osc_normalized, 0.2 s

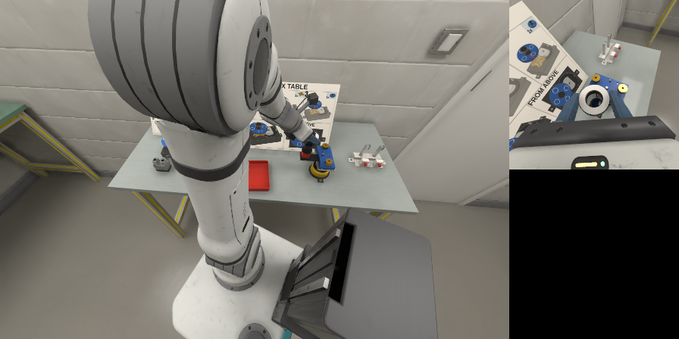R 10 -447 200, -44 -58 -68, -79 61 -1, 56. Base. Head -62 52. Camera -41 85 632, 29 -55 -79, -88 -47 0

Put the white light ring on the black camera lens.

[0.014, 0.015, -0.055, 0.000, 0.010, 0.013, 0.17, 0.000, 0.000, 0.000, 0.000, 0.000]
